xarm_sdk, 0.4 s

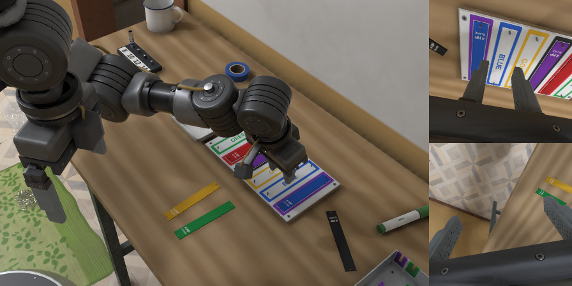R 457 8 274, 0 0 -100, 0 100 0, 110. L 706 269 68, 18 25 -95, -80 61 1, 32. Camera 734 -327 746, -18 67 -72, 97 26 0
right.set_servo_cartesian([457.2, 8.0, 274.3, -179.9, 0.0, 180.0])
right.set_gripper_position(850)
left.set_servo_cartesian([705.5, 269.4, 68.3, 179.5, 18.0, -127.4])
left.set_gripper_position(246)

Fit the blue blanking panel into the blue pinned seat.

right.set_servo_cartesian([457.0, 8.2, 274.4, -180.0, 0.0, 179.9])
left.set_servo_cartesian([731.8, 243.4, 60.0, 179.9, 20.2, -127.3])
